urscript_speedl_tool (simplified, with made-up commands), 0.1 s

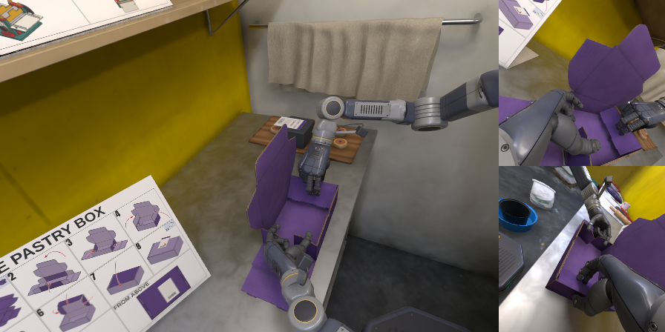R 140 583 620, 0 100 2, -53 2 -85, 28, tips 15 26 124, 23 68 125, 6 69 124, -10 41 61, -22 40 55. L 39 578 451, 45 24 86, 89 -3 -46, 48, tips 22 -3 125, 18 -88 126, 6 -43 73, -10 -41 65, -21 -39 59. Base. Camera 640, -7 61 79, 99 12 0

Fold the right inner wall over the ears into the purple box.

right: speedl(in_tool([0.001, -0.010, 0.024, 0.11, 0.06, -0.02]), a=5)
right: rq_move(227)
right: set_thumb([0.000, 0.000, 0.000])
right: set_index([0.000, 0.000, 0.000])
right: set_middle([0.000, 0.000, 0.000])
right: set_ring([0.001, -0.002, 0.011])
right: set_little([0.000, 0.000, 0.000])
left: speedl(in_tool([0.000, 0.000, 0.000, 0.00, 0.00, 0.00]), a=5)
left: rq_move(128)
left: set_thumb([0.000, 0.000, 0.000])
left: set_index([0.000, 0.000, 0.000])
left: set_middle([0.000, 0.000, 0.000])
left: set_ring([0.000, 0.000, 0.000])
left: set_little([0.000, 0.000, 0.000])
set_base([0.000, 0.000, 0.00])
